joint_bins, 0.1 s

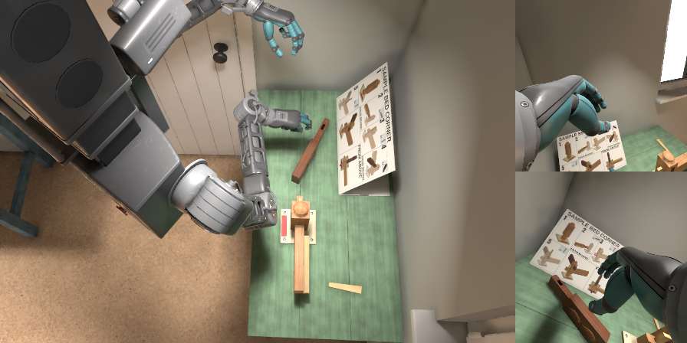R joints 16 6 -47 83 -40 -95 99, 514 -137 987, 23 -23 -94, 54 -78 32, 58, tips 15 10 124, 24 83 125, 6 84 125, -10 40 66. L joints 51 15 -37 93 86 -67 0, 516 -86 1379, -29 -58 -76, -52 76 -39, 27, tips 15 -26 124, 24 -67 125, 6 -68 125, -10 -40 66. Torso joints 606. Base. Camera -115 -539 2442, 26 26 -93, 62 -78 -4

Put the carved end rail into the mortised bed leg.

128 126 137 123 136 130 133 155 128 128 128 128 128 128 128 128 128 128 128 128 128 128 128 128 128 128 128 70 128 128 128 128 128 128 128 128 128 128 128 128 128 128 128 128
